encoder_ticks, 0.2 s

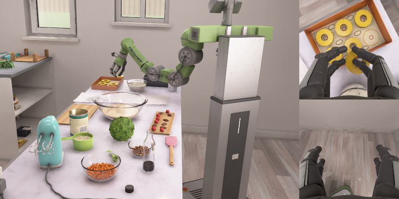R joints 25 -16 92 85 113 156 -157, 479 -380 1150, 64 -30 -71, -42 -91 0, 126, tips 18 -74 147, 18 74 147, -18 74 147, -18 -74 147. L joints 27 26 53 49 129 132 -135, 623 480 1004, 34 22 -91, 52 -85 -1, 9, tips 18 13 146, 18 -12 145, -18 -16 146, -18 16 146. Torso joints 634. Base. Camera -1472 1184 1519, 86 -40 -30, -42 -91 3
2331,1863,3097,3012,3339,3819,265,126,18,-74,147,18,74,147,-18,74,147,-18,-74,147,2350,2348,2653,2603,3520,3548,517,9,18,13,146,18,-12,145,-18,-16,146,-18,16,146,634,0,0,2048

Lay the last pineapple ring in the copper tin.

2332,1861,3099,3012,3339,3820,264,126,18,-74,147,18,74,147,-18,74,147,-18,-74,147,2301,2449,2565,2544,3550,3496,575,9,18,13,145,18,-12,145,-18,-13,145,-18,12,145,634,0,0,2048
